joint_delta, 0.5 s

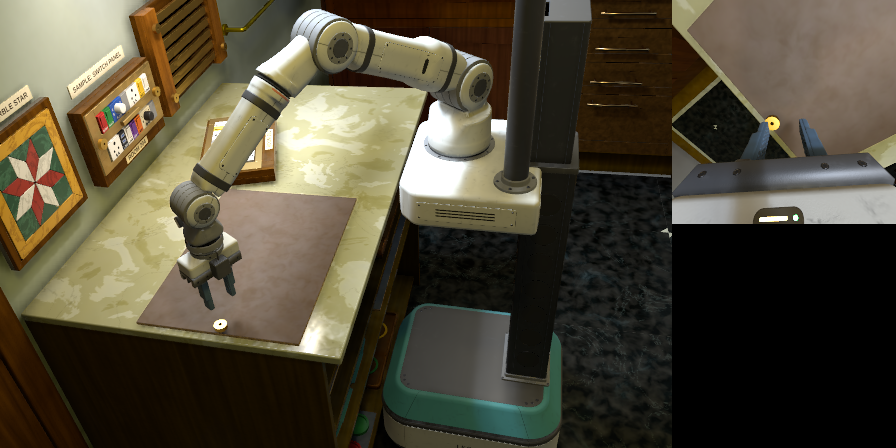R joints -53 55 74 0 51 -97, 463 526 73, 0 0 -100, -51 -86 0, 41. Torso joints 580. Base. Camera -88 1347 940, 27 -75 -60, -96 -26 -9

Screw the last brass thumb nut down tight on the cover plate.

R482537458501505400500 B500500500
